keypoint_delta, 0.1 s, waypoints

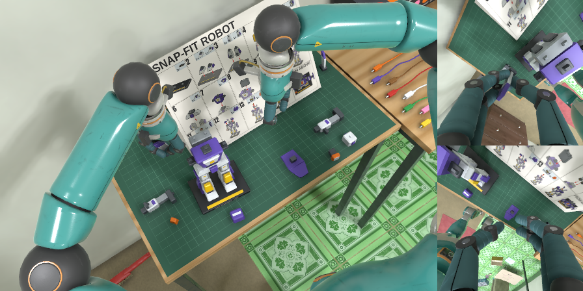R 41 666 433, 1 100 0, 34 0 94, 19, tips 0 -18 146, 12 17 147, -12 17 147. L -196 683 367, -6 100 4, 93 7 -36, 0, tips 0 7 145, 12 -8 147, -12 -2 145. Base. Camera 898, -11 88 47, 99 12 0

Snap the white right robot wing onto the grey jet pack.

R499500499501499501501499501t500500500i500500500m500500500 L543455508502500498495499505t500493497i500509496m500503499 B500500500
